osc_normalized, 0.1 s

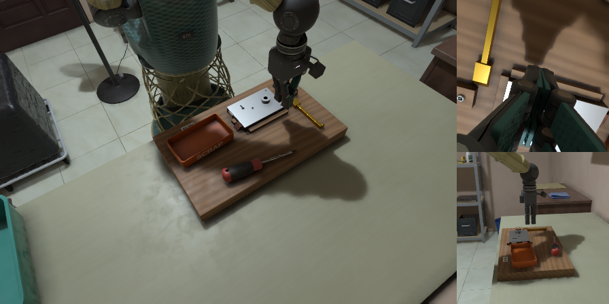R 698 123 114, 0 0 -100, 17 -99 0, 0. Base. Camera 1142 -181 640, -54 17 -82, 38 92 -6

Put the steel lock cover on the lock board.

[-0.013, -0.005, -0.004, 0.000, 0.000, 0.000, 0.29, 0.000, 0.000, 0.000]
